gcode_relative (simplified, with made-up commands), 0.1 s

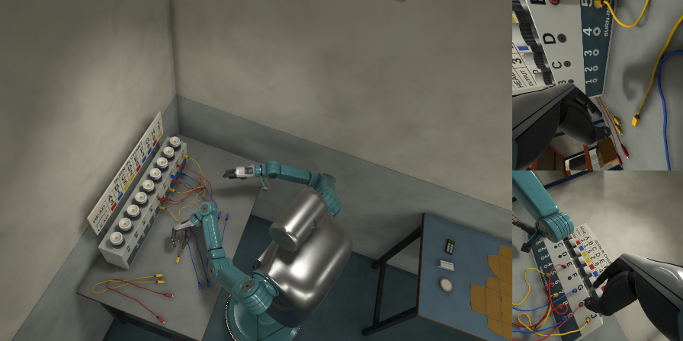R 518 -168 247, 65 29 -70, 40 66 63, 13, tips 15 27 124, 16 66 126, 6 44 74. L 490 198 99, -40 66 -64, -86 -52 0, 12, tips 15 -28 124, 15 -66 125, 6 -44 74. Base. Camera -5 593 1726, 25 -50 -83, -78 -62 14

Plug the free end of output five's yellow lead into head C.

T2 G91 G1 X-2.4 Y3.5 Z-12.8 A0.0 B0.0 C0.2 S12.0
